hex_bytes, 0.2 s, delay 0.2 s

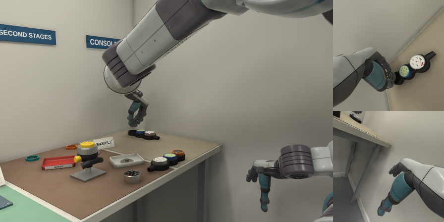R 332 436 902, -8 95 30, -3 -30 95, 119, tips 21 -14 152, 30 130 154, 6 130 155. L -157 259 1300, -28 94 19, -57 0 -82, 29, tips 21 -33 153, 30 -83 155, 5 -82 154. Base. Camera 1184, 0 16 99, 100 -1 0

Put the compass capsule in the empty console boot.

8008008008008008000008008008008008008008008008008257F98677FC80A804E0C800800800800800800800800800800800800
